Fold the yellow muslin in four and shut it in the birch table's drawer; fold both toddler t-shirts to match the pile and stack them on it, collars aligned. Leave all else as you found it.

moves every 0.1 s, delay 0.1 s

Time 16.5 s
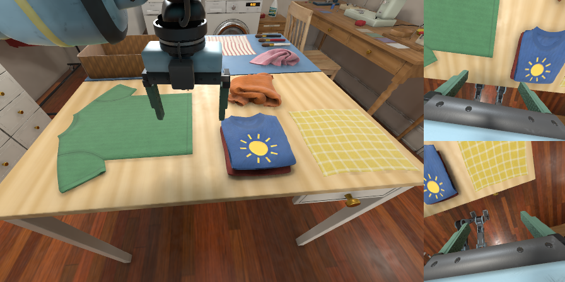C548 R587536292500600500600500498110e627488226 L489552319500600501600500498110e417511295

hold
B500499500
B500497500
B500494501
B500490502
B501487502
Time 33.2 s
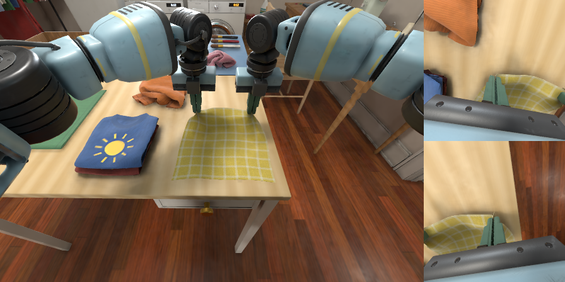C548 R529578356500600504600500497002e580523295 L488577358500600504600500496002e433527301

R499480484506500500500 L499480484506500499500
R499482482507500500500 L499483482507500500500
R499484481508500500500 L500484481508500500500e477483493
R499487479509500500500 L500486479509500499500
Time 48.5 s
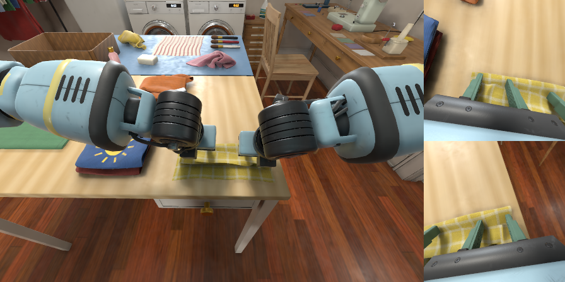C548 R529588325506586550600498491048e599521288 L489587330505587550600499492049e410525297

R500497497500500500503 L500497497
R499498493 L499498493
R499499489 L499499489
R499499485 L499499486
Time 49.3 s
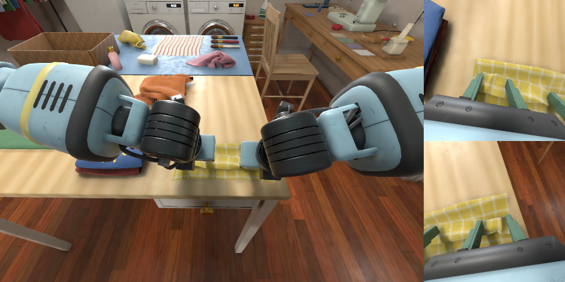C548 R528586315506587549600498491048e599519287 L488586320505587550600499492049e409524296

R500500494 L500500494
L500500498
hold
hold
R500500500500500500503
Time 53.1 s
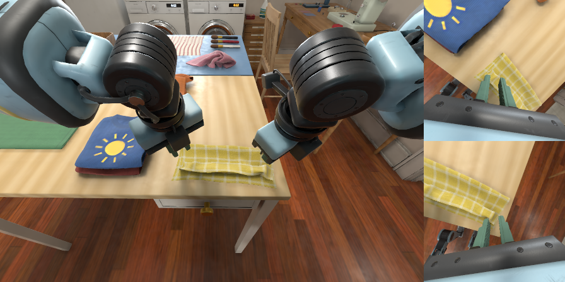C548 R532572310503597524581484556020e605512281 L481572315503597524581484556020e403520293

R500500505496486498500 L499501504496486498500
R500501505495486498496 L500502504496487499496
R500502505495486499500 L501502504496486499500
R499502504496486499497 L501502504495485499500
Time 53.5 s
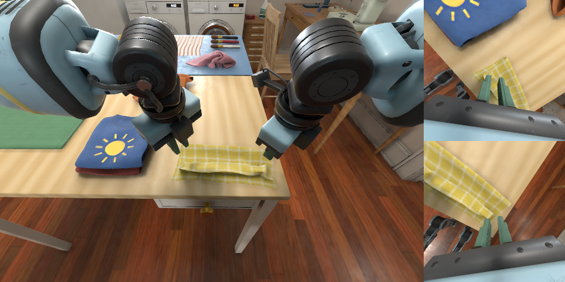C548 R532572312502598517567486573016e605514282 L481572317501598517567486573016e405520294

R498502504496485499500 L502502504495485499500
R497502505495485499500 L502502503496486499496
R498504505495485499500 L502503503496486500500
R498504504496486499497 L502503503495485500500e506499502
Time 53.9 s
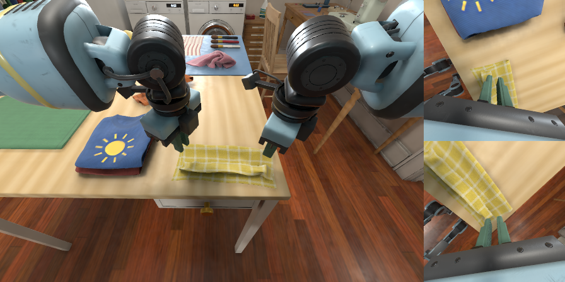C548 R531573314500599511551490585013e604516283 L482573318500599512551490585012e406521295

R498504504496486499500 L503504503495485499500
R497504504495486500500 L503503503496486499497
R497505504495487500500e494502504 L502504503496487500500
R497505503496488499497 L502504502496488500500
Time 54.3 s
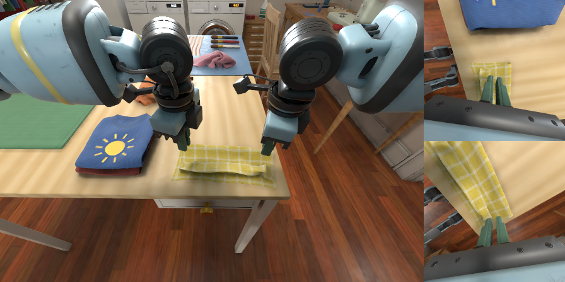C548 R530575316499600504532496595010e602519285 L483575320499600504531496595007e409522296

R498505503497489499500 L502505502497489499500
R498506502497490500500 L503505502498491499500
R498506502498492500500 L503505501498492500500
R497506502498494500495 L503505501498494500493
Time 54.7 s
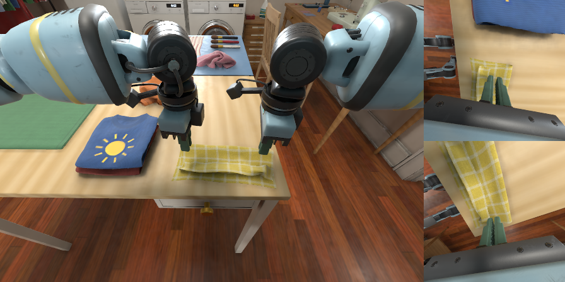C548 R529577317499600499515501599004e600520287 L484577321500600499516501599007e411523297

R498506502499496500500 L501506501498496500500
R498507501499497500500 L501507500499497500500
R498510500 L502509500
R499512500 L502511500
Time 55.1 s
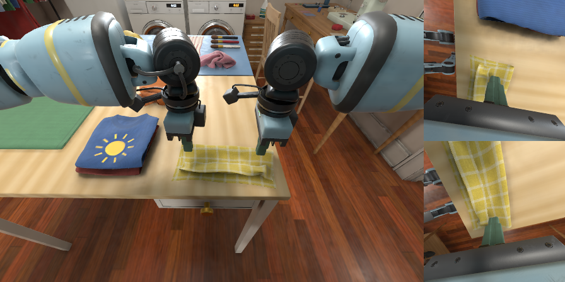C548 R528580318499600497508503600000e599522288 L484579321500600497508503600000e412525297

R499514500 L501514500
R499516500 L501516500
R499515500 L501515499
R499511500 L501511500
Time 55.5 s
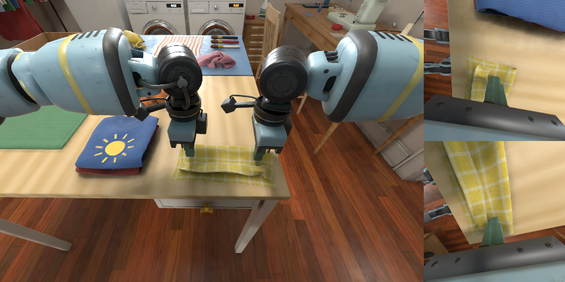C548 R528587318500600497508503600000e598526289 L485586321500600497508503600000e413529298

R499506500 L501506500
hold
hold
R500502500 L500502500
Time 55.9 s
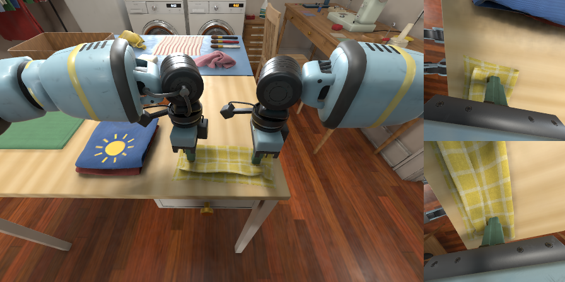C548 R527589318499600497508503600000e598527289 L485588321500600497508503600000e413529298

R500503500 L500503500
R500503498 L500503498
R500503497500500500510 L499503497499500500510
R500503496500500500508 L499503496499500500508
R500503496499500500513 L499503495499500500513
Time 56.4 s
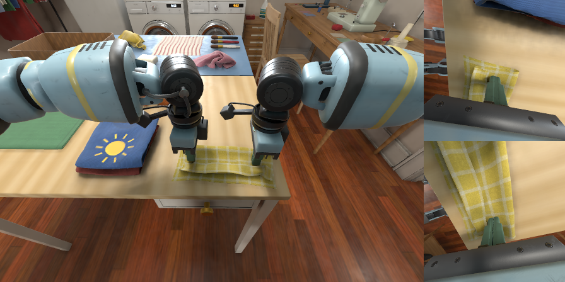C548 R527589317499600497508503600007e598527289 L485588320500600497508503600000e412530298

R500503497e499497500 L499503496
R500503496499500500512 L499503496500500500518
R500503496 L499503497
R500503496500500500507 L499503497499500500506
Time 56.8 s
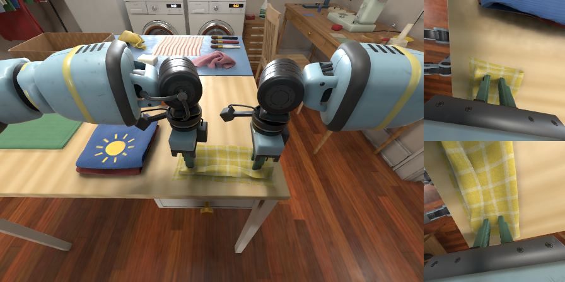C548 R527589316499600497508503600019e599526289 L485588318500600498508502600019e412529298

R500503496 L499503496
R500503496499500499506 L499503496499500500507
R500502495 L499503496
R500503496499500500506 L499503496499500500506e501497500
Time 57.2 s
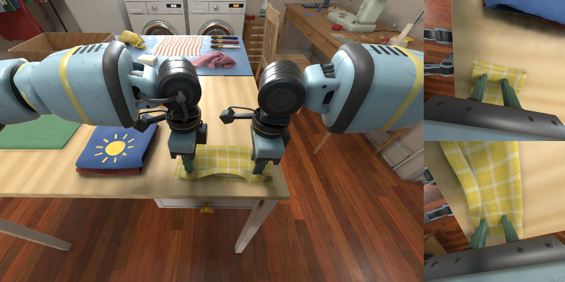C548 R527589314500600498508502600032e599526289 L485588317500600497508503600033e411529298

R500503496 L499503496
R500503496499500500506 L500503497499499500506
L500503497
hold
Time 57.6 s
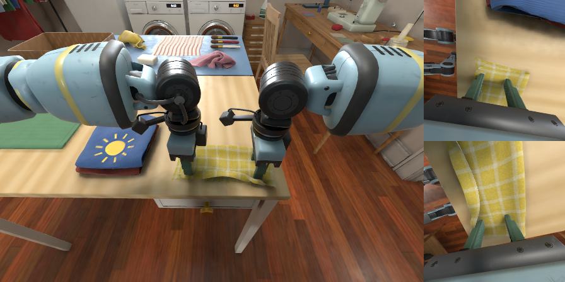C548 R527589313500600498508502600045e599526289 L485588316500600497508503600045e411528297

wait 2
R500502498 L499503498
R500502496499500500507 L499502496499501500507
R500502495 L499502495
R500502496499500500509 L499502496499500500507
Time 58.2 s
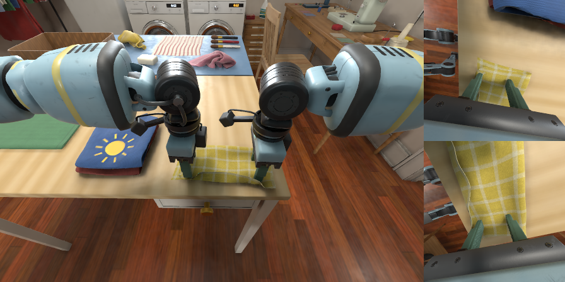C548 R527589312500600498508502600052e599525289 L485588314500600497508503600052e410528297

R500502496 L500502496
R500502496499500500507 L500502496499500500507
R500502495 L499502495
R500502496499500500506 L499502496499500500506
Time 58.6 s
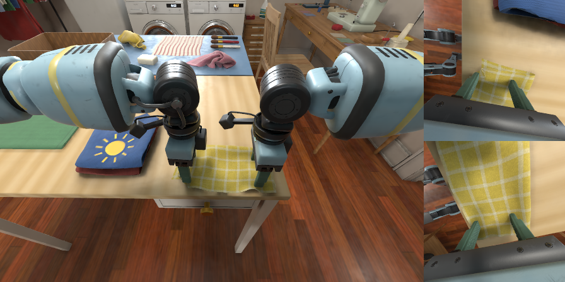C548 R527589310500600498508503600066e600525288 L485588313500600497508503600066e410528297

R500502496 L500502496
R500502496499500500507 L500502496499500500507
R500502495 L499502495
R501502496499500500506 L499502496499500500506
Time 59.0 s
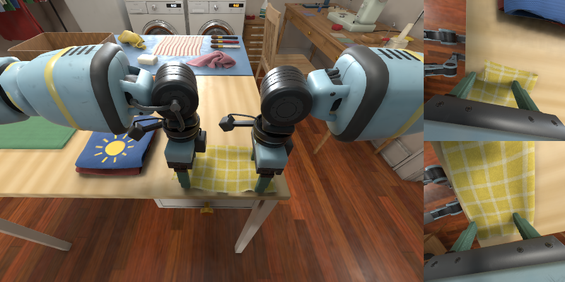C548 R526589308500600498508502600079e600525288 L485588311500600497508503600079e409528297

R500502496 L499502496
R500502496499501500507 L499502497499499500507
L500502497
R501502499499500500500
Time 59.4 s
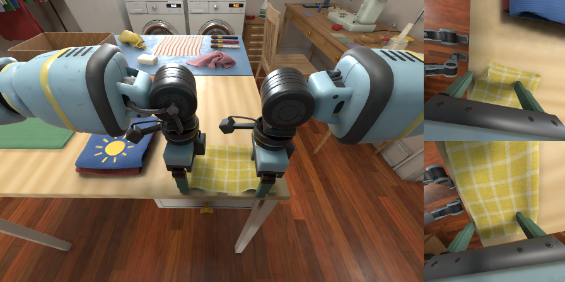C548 R526589307499600498508502600092e601525288 L485588310500600498508502600092e409528297

hold
hold
R500497500499501500500 L499497500499501500500
R500492500500501500500 L499492500500502500500
R500486500501502500500 L500487500
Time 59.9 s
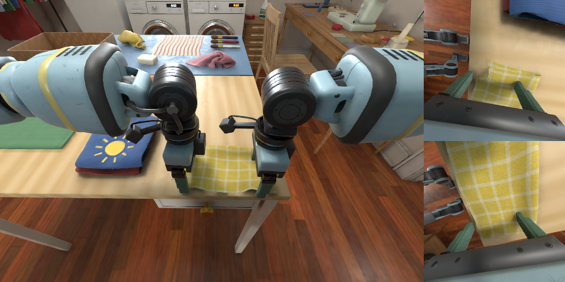C548 R526588306499600497509503600092e601525288 L484587309500600497509503600092e409527296

R500483500501502499500 L500485500501502500500
R500483500501502499500e498486498 L500483501501502500500
R500484500501503500500e500487497 L500483501501502500500
R500485500501503500500 L500484501501503500500
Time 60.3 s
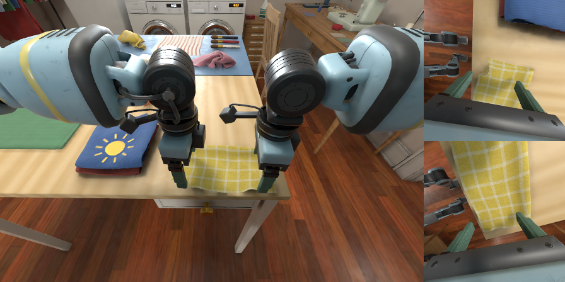C548 R527581307500600499512501599092e600521287 L484580310500600499511501599092e409524296

R500487500501503500496 L500487500501504500497
R499490501501504500500 L499488500501504500500
R499492501500506500496 L497490500500505500496
R497493501500507500500 L493490499500507500500
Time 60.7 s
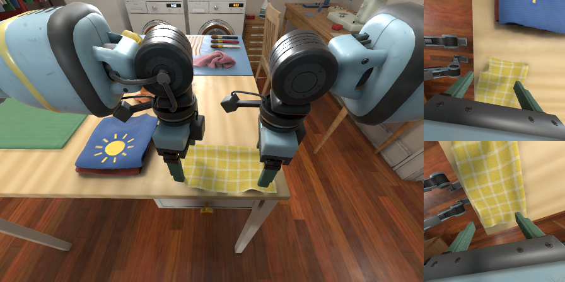C548 R526576307500600501517499598084e601518286 L484574310500600500517500598087e408521295

R495493501500508500496 L490491499500509500500
R494493502500510500500 L487491499500510500500
R493494502500512500496 L484490499500512500495
R492495502500513500500 L481490498500513500500
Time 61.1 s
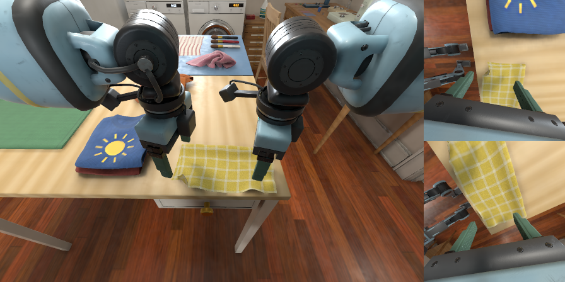C548 R524573307500600500531500595076e599516287 L479570309500600500531500595083e405520294

R491495502500514500496 L478491498500514500500
R490495503500514500500 L477492498500515500500e479498489
R490495503500515500496 L475492498499517500496e480497488
R489496503500515500500 L473492498499517500500
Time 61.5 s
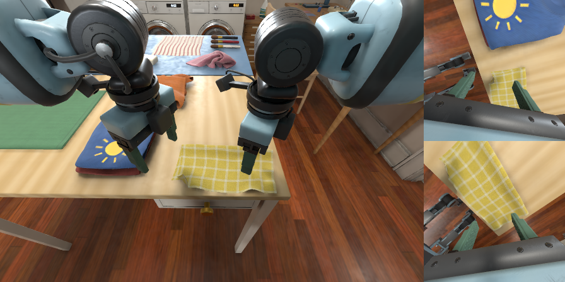C548 R520571308500600500550500587068e595514288 L470567308500600501551499586078e396520290

R489497503500515500496e488492502 L472492497500517500500
R488497503500515500500 L471492497500518500500
R488497503500515500496 L471492497500519500495
R489498503500514500500 L471493498500519500500
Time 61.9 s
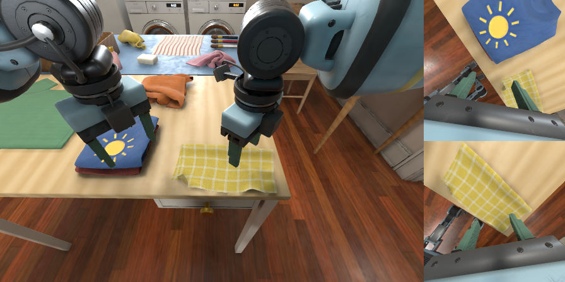C548 R515568310500600500571500571060e589511289 L456562307501600500575499567073e384521282

R489500503501513500497 L470493497500518501500
R488501503501513500500 L470493497500518500500
R486501503500513500500 L470493497500518500496
R485502504500514500500 L471494498500517500500e483500481
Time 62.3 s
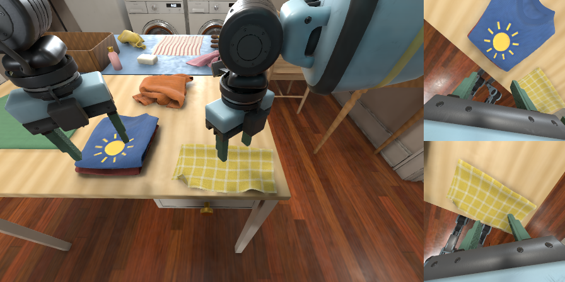C548 R509568311501600500583499556057e583510291 L443559306501600500590499544069e375523274

R483504504500515500495 L472495498500517500497e485501482
R482504505500515501500 L474495497500516500500e486504483
R481505505500515501500 L475496497500515501500e488505485
R480505505501515500500 L477495498500514501500e488504485
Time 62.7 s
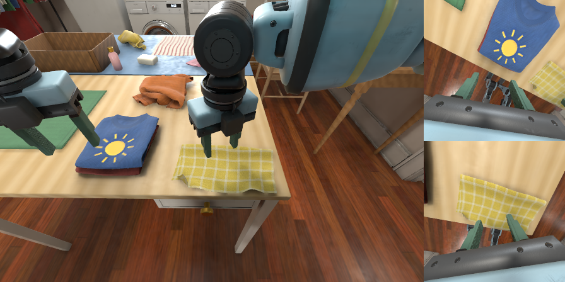C548 R502570313500600500594500535052e575510293 L431557305500600500598500521066e368524266

R479506504501515500495 L479495499500513500496e490502486
R480507504500514500500 L481496499500511500500
R481506505500513500500 L483497499500510500500
R481505505500513500500 L486497499500508500500
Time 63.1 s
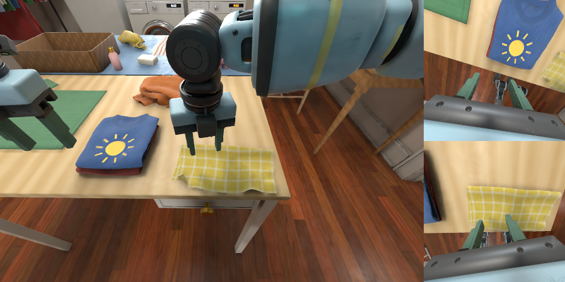C548 R494573315501600500599499517047e568510294 L424556304500600500600500505062e365526262

R482505504500512500495 L490497499500506500500
R484505504501511501500 L495499499
R487505503501510501500e487498499 L498500500500501501497
R489504503500508500500 L500500500
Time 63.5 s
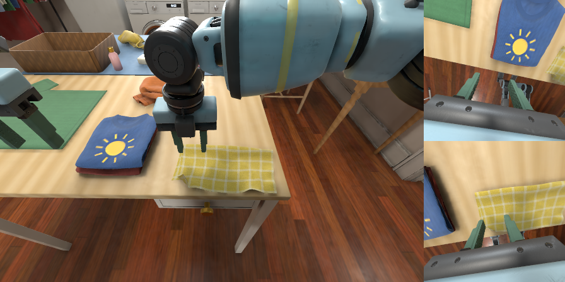C548 R487575317500600500600500499042e560512295 L420555304500600500600500498062e363526259

R491502502500506500500
R495502501
R499501501500501500497
R500500500500500500500
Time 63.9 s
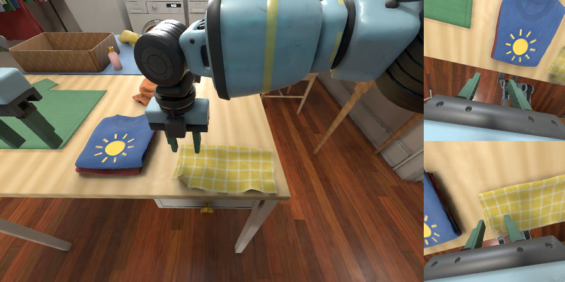C548 R484576318500600500600500492040e556511294 L420555304500600500600500497059e363526259

hold
hold
hold
R500505500
R500511500500500500497
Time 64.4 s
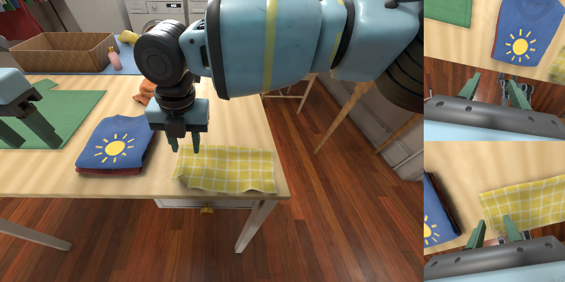C548 R484576318500600500600500492039e556511294 L420555304500600500600500497059e363526259

R499517499
R498519499
R498519499
R498518499500500500496
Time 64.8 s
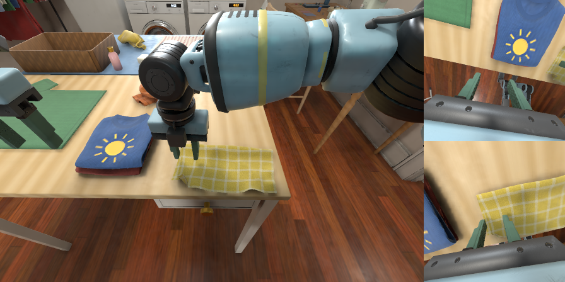C548 R483584317500600500600500492036e555516296 L420555304500600500600500497059e363526259

R499515499
R499511500
R500506500
hold
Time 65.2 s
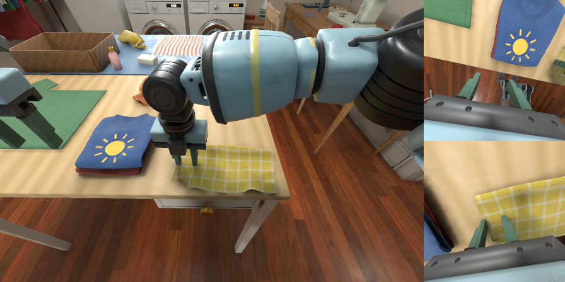C548 R482589317500600500600500492032e555519296 L420555304500600500600500497059e363526259

hold
R501503500500500500494
R502503499500500500490
R504503499
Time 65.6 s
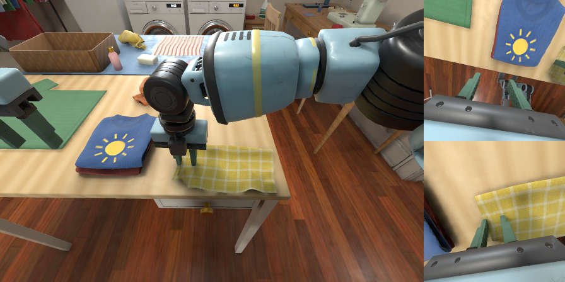C548 R483589317500600500600500492022e555519296 L420555304500600500600500497059e363526259

R504502500500500499492
R504502500
R504503500500500499495
R504503500
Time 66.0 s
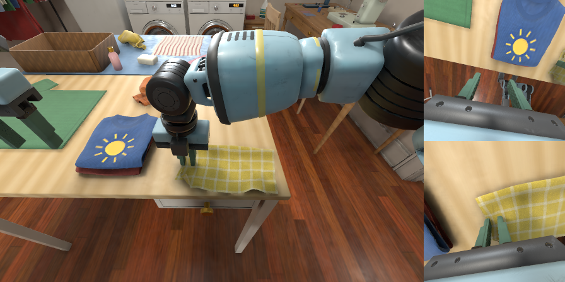C548 R484589317500600500600500492011e556518296 L420555304500600500600500497059e363526259

R504502500499500500496
R505502500e502498500
R505503500500500499495
R504503499
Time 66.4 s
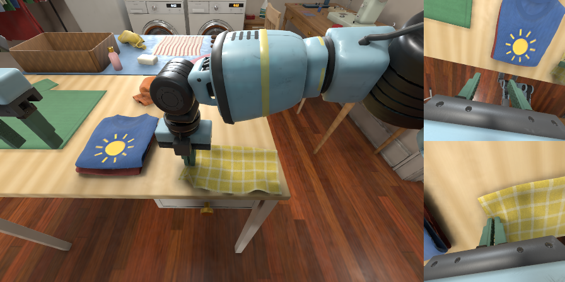C548 R485589317500600500600500492000e557518296 L420555304500600500600500497059e363526259

R503502499
R503503500
hold
hold
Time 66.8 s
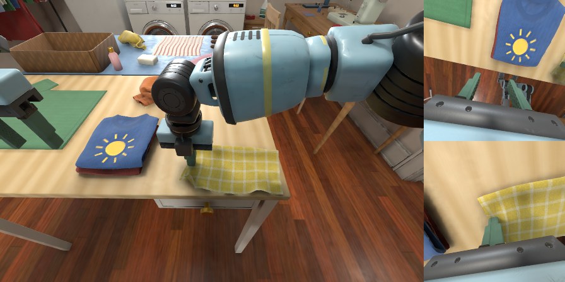C548 R486589317500600500600500492000e558517296 L420555304500600500600500497059e363526259

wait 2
R502497500
R502492499
R502487499
R502484500
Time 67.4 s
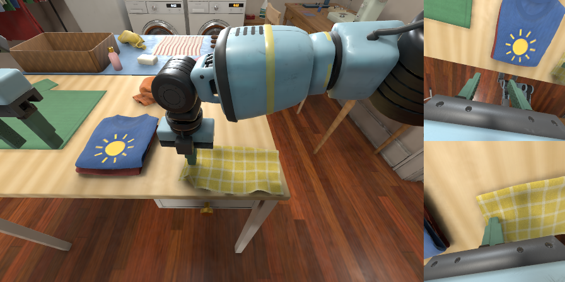C548 R486586317501600500600499492000e559516296 L420555304500600500600500497059e363526259

R502485501
R501489500
R501494500
hold
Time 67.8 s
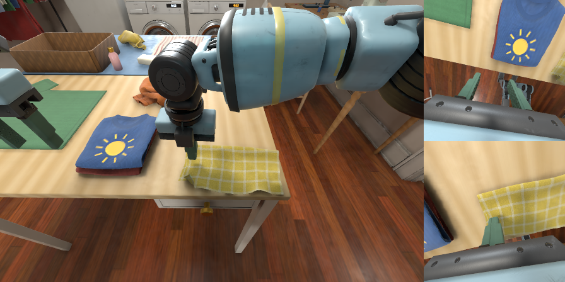C548 R487581317501600500600499492000e560514295 L420555304500600500600500497059e363526259

hold
hold
R507498499
R515497498
R522496498e522493497
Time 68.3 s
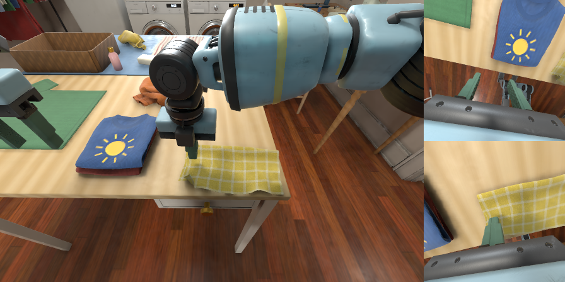C548 R489581317501600500600499492000e563513295 L420555304500600500600500497059e363526259

R525496498e524492496
R526496497
R527497497
R528502497
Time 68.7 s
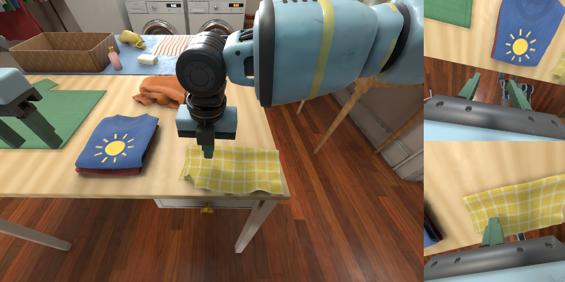C548 R500579315500600500600500492000e574511293 L420555304500600500600500497059e363526259

R529506497
R530511497
R530513498e526504494
R523514498e520504495
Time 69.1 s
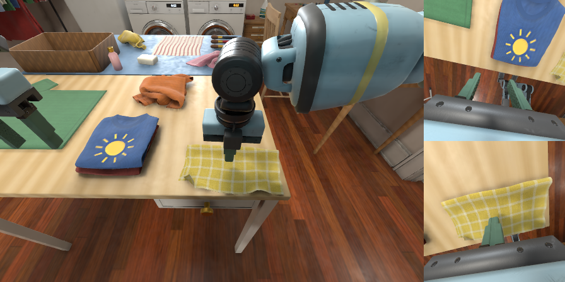C548 R511581314500600500600500492000e583512292 L420555304500600500600500497059e363526259

R516513498e514505497
R508511499e508505499
R503509500e501505501
R500508500e500503501
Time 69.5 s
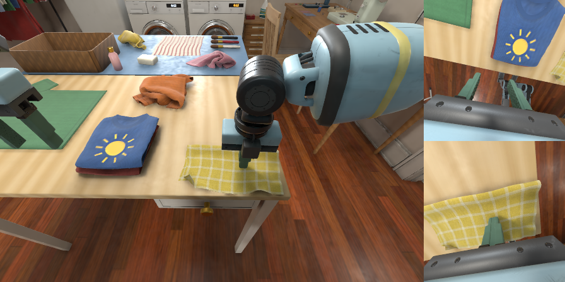C548 R518587313500600500600500492000e589515290 L420555304500600500600500497059e363526259

R500506500
R501503500
R503501499
R507501499
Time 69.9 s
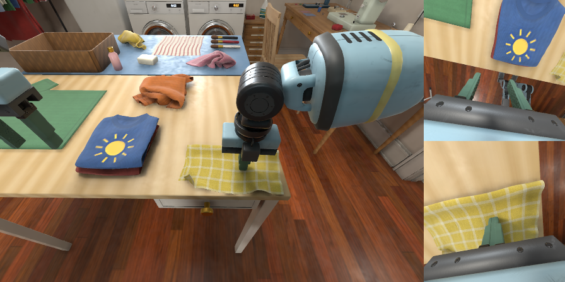C548 R519589314500600500600500492000e589515291 L420555304500600500600500497059e363526259

R510501499
R511501499
R512501499
R512501500
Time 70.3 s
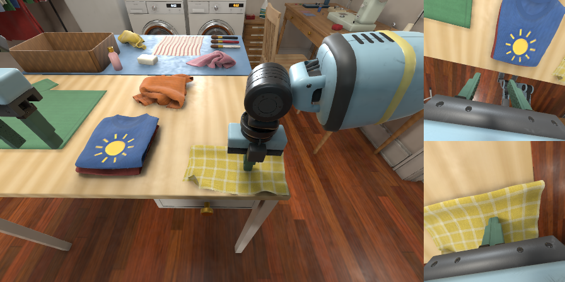C548 R522589313500600500600500492000e594515289 L420555304500600500600500497059e363526259

R512501500
R510501499
R507501499
R504501500
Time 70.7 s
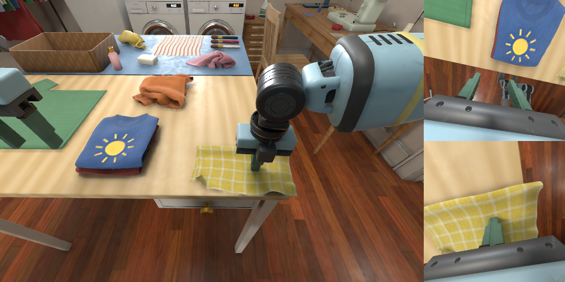C548 R526589313500600500600500492000e597516288 L420555304500600500600500497059e363526259

hold
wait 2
R502501500
R504501500
R505501500
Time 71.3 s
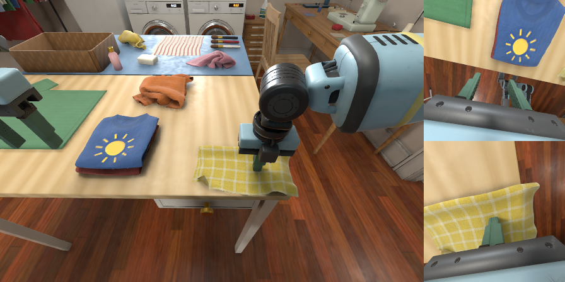C548 R527589313500600500600500492000e597516287 L420555304500600500600500497059e363526259

R505500500
R503496500500499501500
R502490499500499502500
R500486499500499503500e507493494
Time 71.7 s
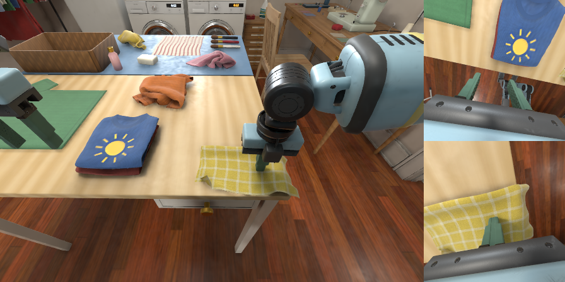C548 R529588313499600500600501492000e600515286 L420555304500600500600500497059e363526259

R500485500500499505510e508493493
R502488500500499506508e514500492
R506492500500500508507e518504490
R511496499500500510500
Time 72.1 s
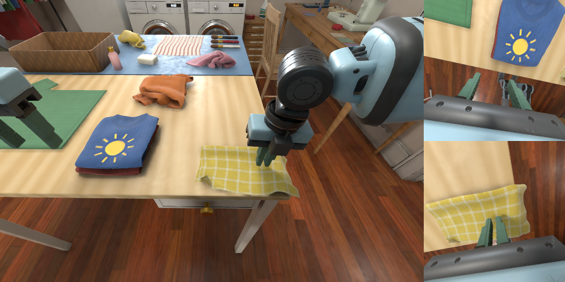C548 R530582312492600501599508494006e606515282 L420555304500600500600500497059e363526259

R514495498501500513510
R517496498501500515500
R520496498501500516507
R521496498500500517500
